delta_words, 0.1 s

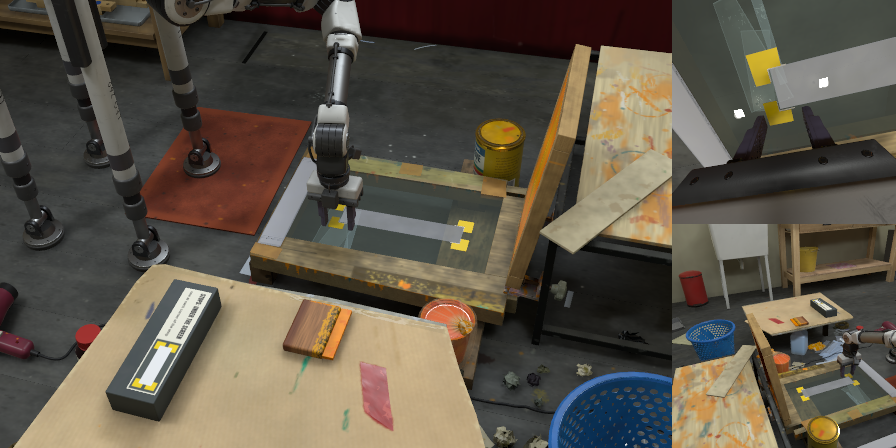R -59 1246 1342, 1 100 0, 95 -1 -30, 50. Base. Camera 1359, -3 68 73, 100 5 0

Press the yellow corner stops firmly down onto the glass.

R right 2 down 1 near 1 tipaway 0 B500500500
